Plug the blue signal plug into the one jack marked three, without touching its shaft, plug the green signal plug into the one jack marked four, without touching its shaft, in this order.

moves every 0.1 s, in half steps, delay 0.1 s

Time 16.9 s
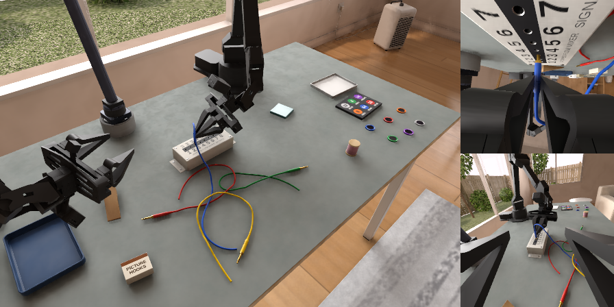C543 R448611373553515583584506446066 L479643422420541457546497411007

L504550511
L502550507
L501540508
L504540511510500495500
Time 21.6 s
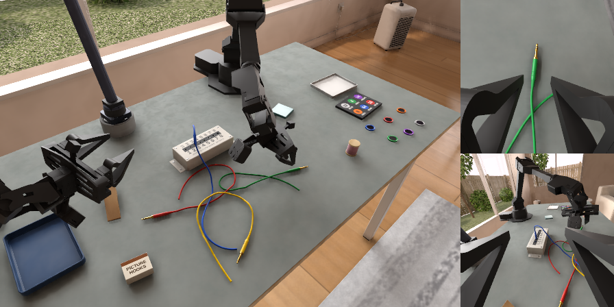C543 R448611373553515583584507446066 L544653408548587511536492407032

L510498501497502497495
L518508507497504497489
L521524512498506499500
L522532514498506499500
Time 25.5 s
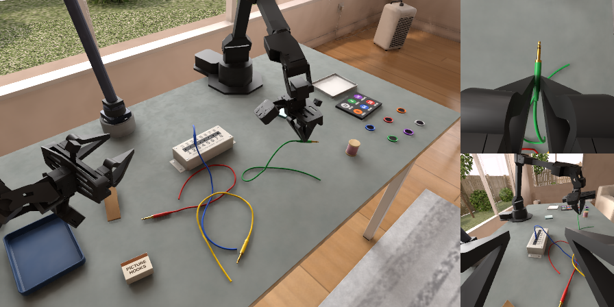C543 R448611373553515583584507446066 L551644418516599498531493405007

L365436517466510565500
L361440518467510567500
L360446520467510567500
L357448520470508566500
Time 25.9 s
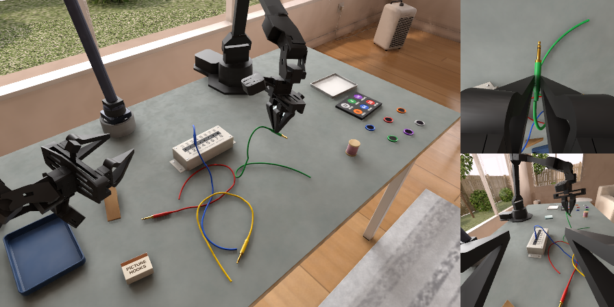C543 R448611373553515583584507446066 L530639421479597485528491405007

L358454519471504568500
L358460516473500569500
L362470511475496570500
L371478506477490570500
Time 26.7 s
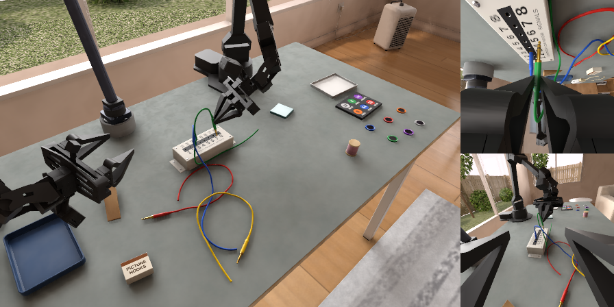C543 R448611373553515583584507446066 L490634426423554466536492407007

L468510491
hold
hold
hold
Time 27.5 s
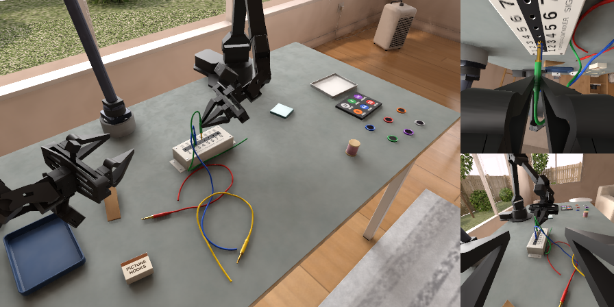C543 R448611373553515583584507446066 L483637425418542460543497410007

hold
hold
hold
hold
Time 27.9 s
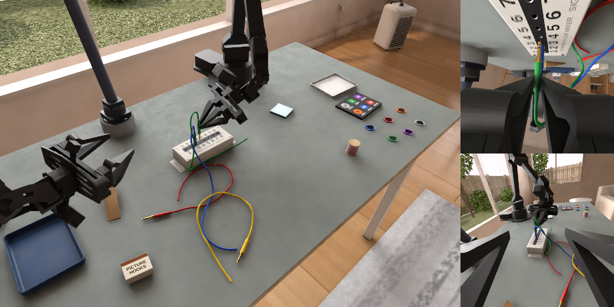C543 R448611373553515583584507446066 L482637425418542460543497410007

L498502499
L500504497
L500506497
L500506497
L500508497
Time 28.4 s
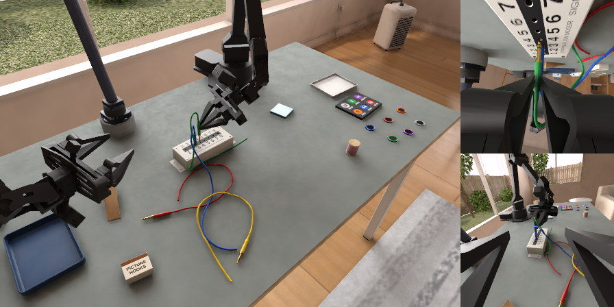C543 R448611373553515583584507446066 L482638425418542460543497410007

L500510497
hold
hold
hold
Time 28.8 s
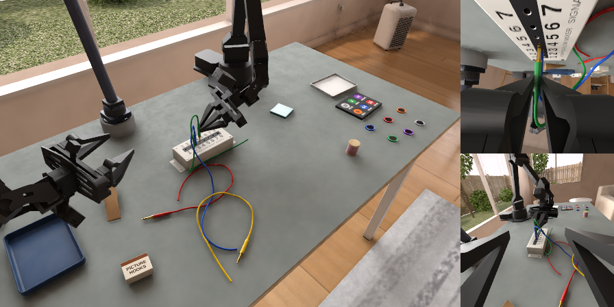C543 R448611373553515583584507446066 L482640424418542460543497410007

L500500500
hold
L502506501
L503512503
L508522506503498500500
L511532509504498498500
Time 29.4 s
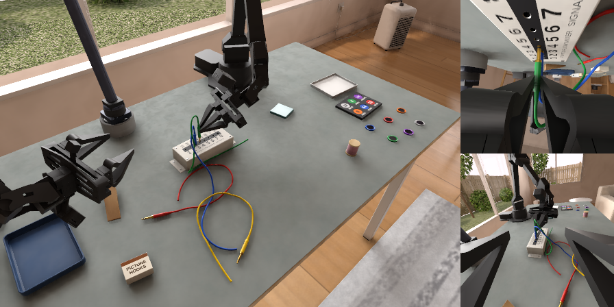C543 R448611373553515583584507446066 L482640424418541460543497410007

L509542505505498497500
L504544501507498495500
L508546506
L511548512
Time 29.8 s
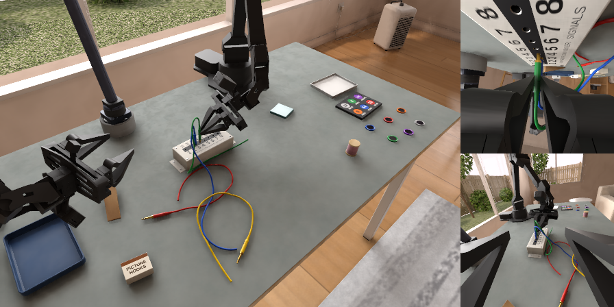C543 R448611373553515583584507446066 L482643424418541459543497410007

L508548509
L506548505
L506540505508498494500
L508536509
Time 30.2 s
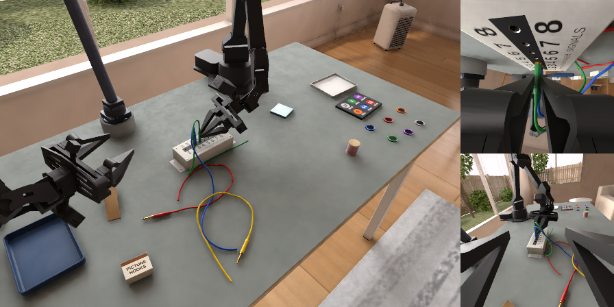C543 R448611373553515583584507446066 L482645424419541459543496410007

hold
hold
L506516505504500495500
L506498500500500497500
L504480495493500499500
L503464490490500499500
L502460488489500501500
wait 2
L502482494494500500500
L504500498500500500513
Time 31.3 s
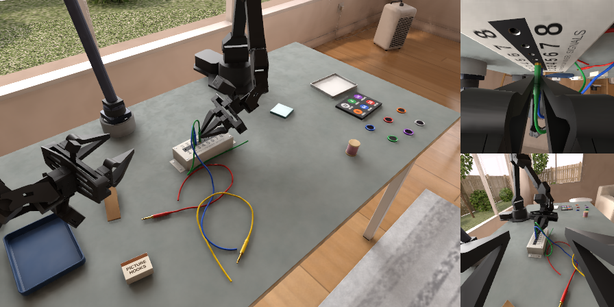C543 R448611373553515583584507446066 L482645424419541459543496410007

L504504498
hold
L501500498500498500500
L504496498
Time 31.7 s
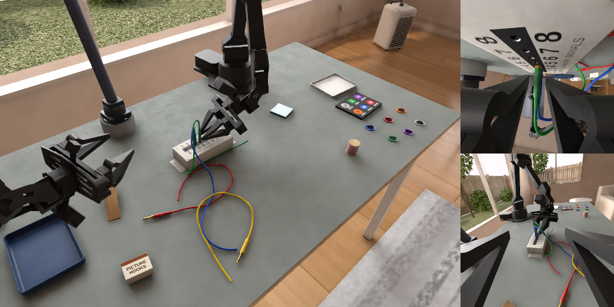C543 R448611373553515583584507446066 L483646424419542459543497410020

L515488504
L531478513500498497500
L544462522502500494500
L552444526502500488500
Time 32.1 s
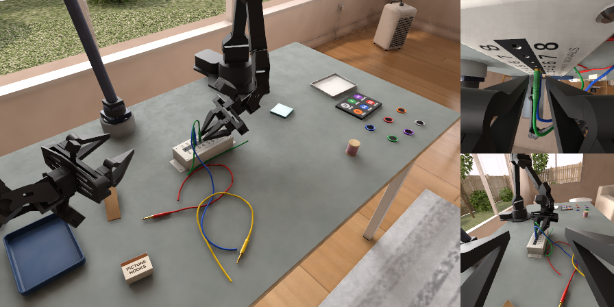C543 R448611373553515583584507446066 L484647425419543460544498410020

L552432526501500483500
L546432520500500482500
L532442514499500486500
hold
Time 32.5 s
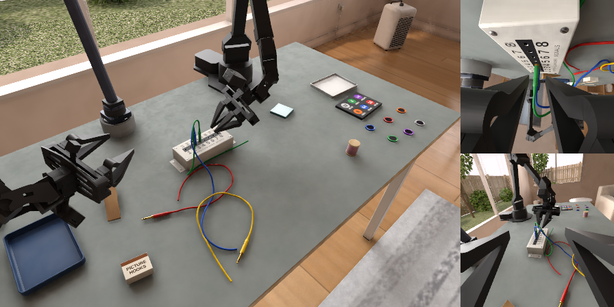C543 R448611373553515583584507446066 L492642429422550462544500410020

hold
hold
R528498492494496498500 L511462496
R557512483487490502495 L517454499
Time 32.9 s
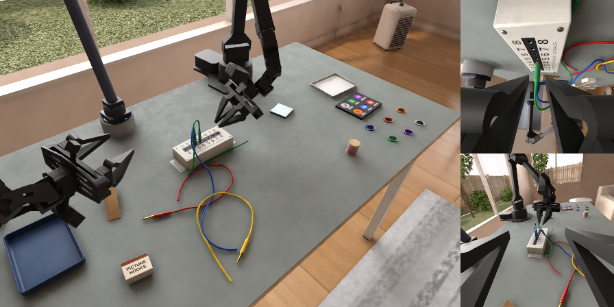C543 R448611373553515583584507446066 L494640431423553463544501410020

R593526474478484505500 L524446502
R617538468471482507492 L527444505
R629546465464480506500 L527444505
R635554465458482506495 L527446505
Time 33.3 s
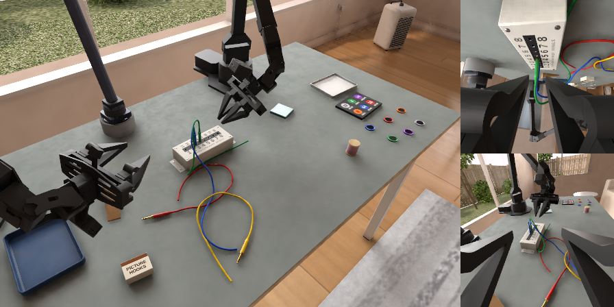C543 R458615370547525585587505451057 L496637432423553463544501410020

R636558463452482504500 L520452501
R635562462448486503496
R634564459442488501500
R634566459438492499494
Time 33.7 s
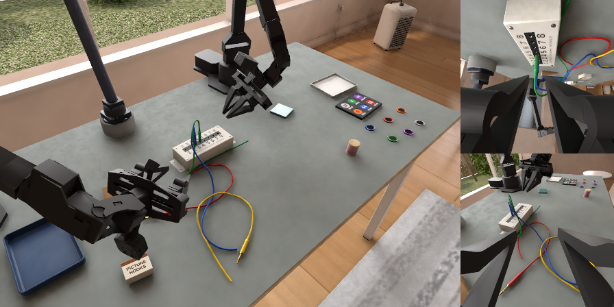C543 R478625364537546581591498459048 L499634434423553463544501410020

R634570459433498498500
R631572459429504497494
R618574463426510498500
R601570468428516499497
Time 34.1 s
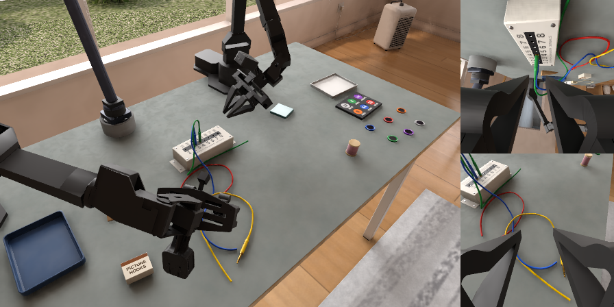C543 R498637357533572561592488464036 L499634434423553463544501410020

R578558477437516497500
R555540484449514496500
R536518491467510496500
R522498495481506494500
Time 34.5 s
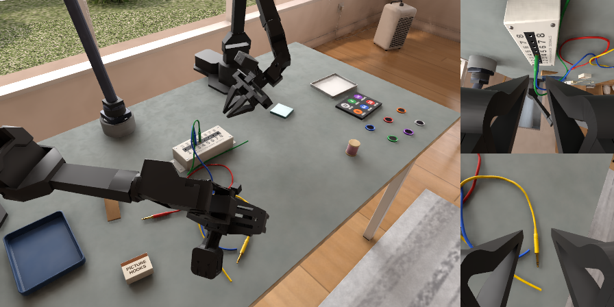C543 R511650352535589530590477463033 L499634434423553463544501410020

R514486499
hold
R510480501498500493487
R505482494499500492500
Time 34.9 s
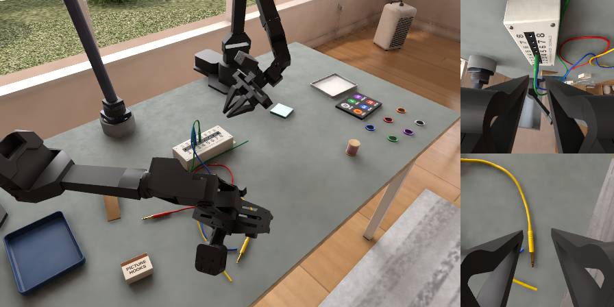C543 R512653351536591522589474463033 L499634434423553463544501410020

R500486487499500489500
R497494485
R503476484500502484500
R509456489
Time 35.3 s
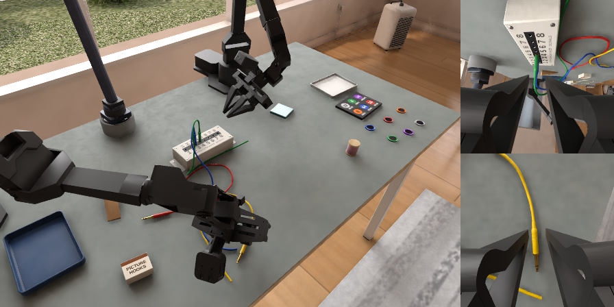C543 R511660351534591522590475463020 L499633434423553463544501410020

R514448493
R514440496
hold
hold
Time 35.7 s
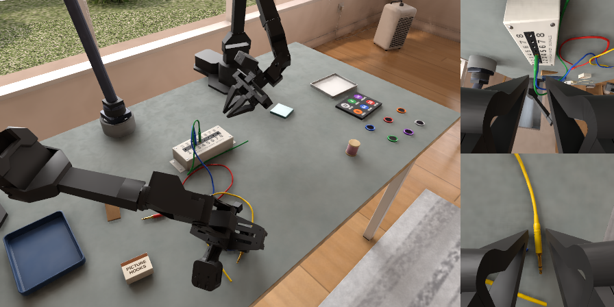C543 R511663350536590522589474462021 L499633434423553463544500410020

R513444498
R513448498499500489479
hold
R511448496
L502474494
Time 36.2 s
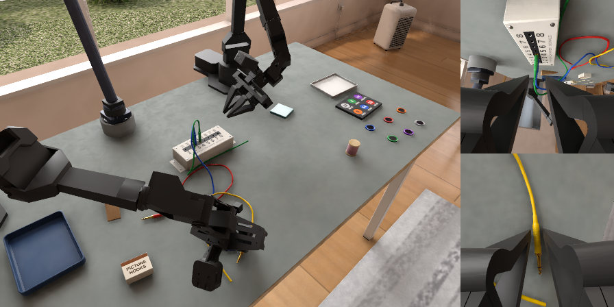C543 R511663350537590522588473462010 L499633434423553463544500410020

hold
hold
R511446496
R511436496499510492500
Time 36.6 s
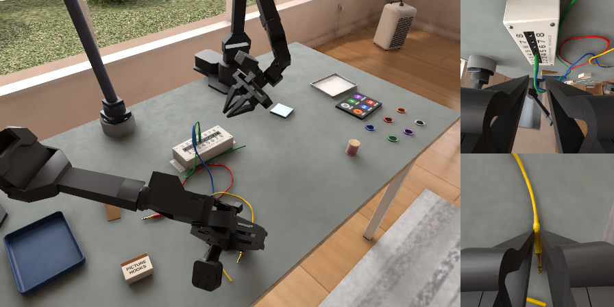C543 R511663350537590522588473462006 L499633434423553463544500410020

R512422495499522492500
R512414492499534492500
R513406490498542490500
R515406489498546490500
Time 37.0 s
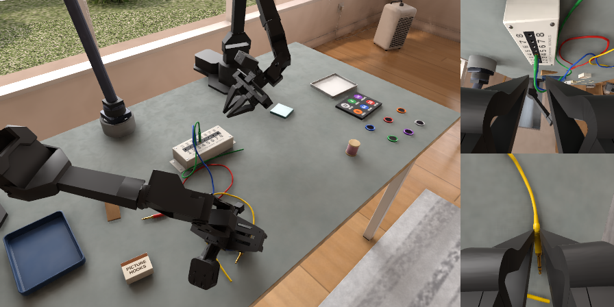C543 R511663349537591519585475454006 L499633434423553463544500410020

R516412487498548490500
R516424485498550490500
R516436485496550489500
R514446483496548489500
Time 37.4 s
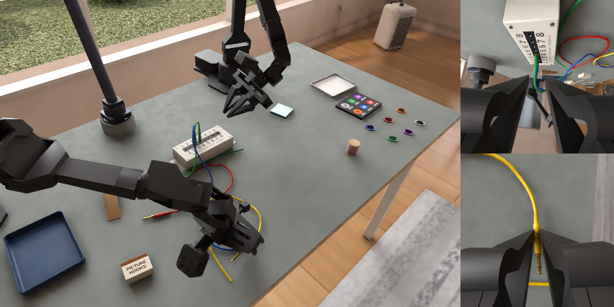C543 R511660347539592509570477433006 L499633434423553463544500410020

R514456483496544489500
R513472485498530490500
R513488488
R511500493
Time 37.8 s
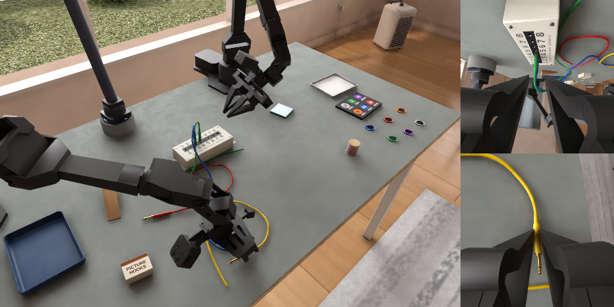C543 R512661344540592497551476418006 L499633433423553463544500410020

R508508496
R505508497
hold
R503502497500502497500
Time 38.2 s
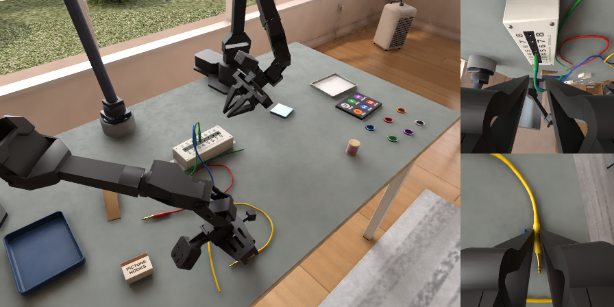C543 R513662343542591496549474417006 L499633433423553463544500410020

hold
hold
R500502497498500499513
hold
hold
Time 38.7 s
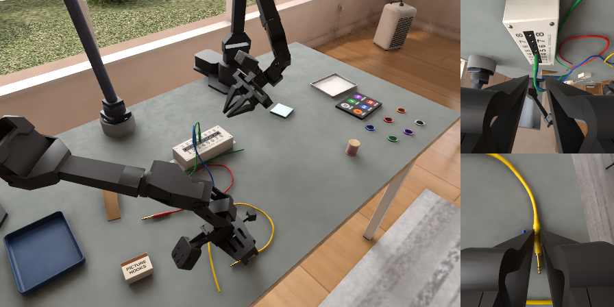C543 R513663343543590496548474417010 L499633433423553463544500410020

hold
R496498505
R498486506
R496468507
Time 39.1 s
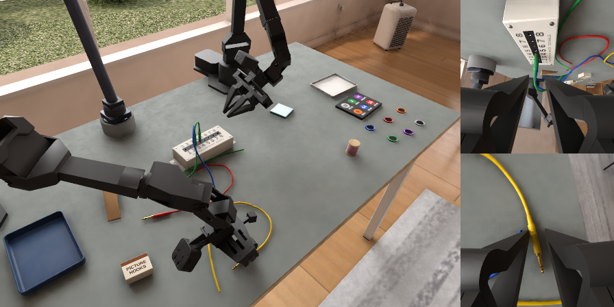C543 R514662342544590496548473417018 L499633433423553463544500410020

R495444506
R497422503
R503402503
R510388501499500492500
